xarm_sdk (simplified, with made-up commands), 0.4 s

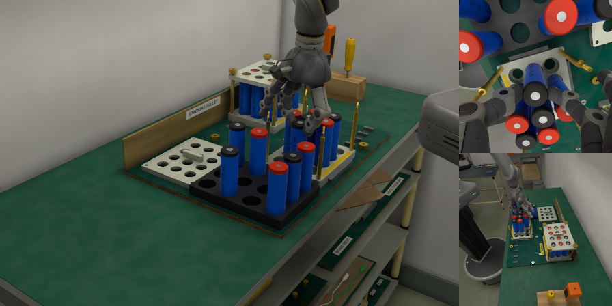R 479 152 144, 4 0 -100, 99 10 4, 30, tips 0 -28 175, 30 94 176, 0 25 177, -30 102 174. Base. Camera -394 843 623, 77 -45 -45, -50 -87 2
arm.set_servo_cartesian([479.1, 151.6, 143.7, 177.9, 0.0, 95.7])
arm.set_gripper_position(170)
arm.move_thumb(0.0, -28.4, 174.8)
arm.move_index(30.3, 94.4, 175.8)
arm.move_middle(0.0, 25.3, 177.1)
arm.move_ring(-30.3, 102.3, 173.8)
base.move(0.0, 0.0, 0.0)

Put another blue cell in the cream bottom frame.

arm.set_servo_cartesian([479.1, 151.9, 143.6, 177.8, -0.1, 95.6])
arm.set_gripper_position(197)
arm.move_thumb(0.0, -30.6, 174.8)
arm.move_index(30.3, 94.5, 175.8)
arm.move_middle(0.0, 27.7, 177.3)
arm.move_ring(-30.3, 103.3, 173.8)
base.move(-0.2, 0.0, 0.0)
